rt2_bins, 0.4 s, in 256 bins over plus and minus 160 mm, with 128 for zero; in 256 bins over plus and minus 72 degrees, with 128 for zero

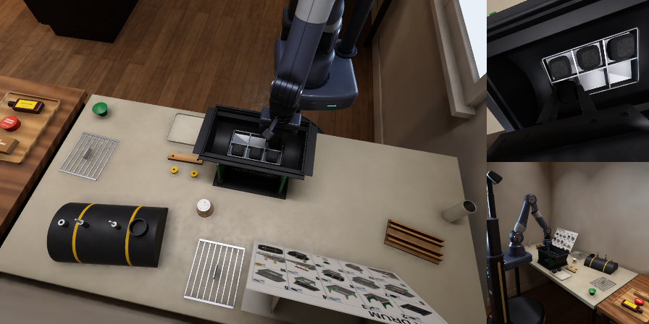R 341 -118 890, 0 0 -100, -19 -98 0, 37. Base. Camera 818 -218 1630, -47 0 -88, -3 100 1

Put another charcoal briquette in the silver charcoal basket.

0 128 128 120 128 128 128 254 128 128 128
